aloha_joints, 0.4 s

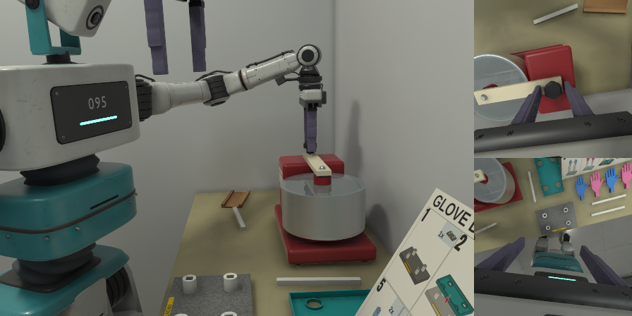R joints 152 0 -103 74 -27 98 -108, 300 56 1285, 0 0 -100, 0 -100 0, 128. L joints 85 79 -67 76 85 -107 -163, 409 584 1040, 0 0 -100, -36 93 0, 53. Torso joints 388. Base. Camera 685 -613 1281, -38 90 -22, 92 38 -5
[1.480, 1.386, -1.171, 1.326, 1.478, -1.873, -2.853, 0.42, 2.660, 0.000, -1.795, 1.300, -0.473, 1.707, -1.893, 1.00, 0.388, 0.000, 0.000, 0.000]

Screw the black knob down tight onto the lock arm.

[1.470, 1.387, -1.159, 1.326, 1.477, -1.873, -2.642, 0.42, 2.660, 0.000, -1.795, 1.300, -0.473, 1.707, -1.893, 1.00, 0.388, 0.000, 0.000, 0.000]
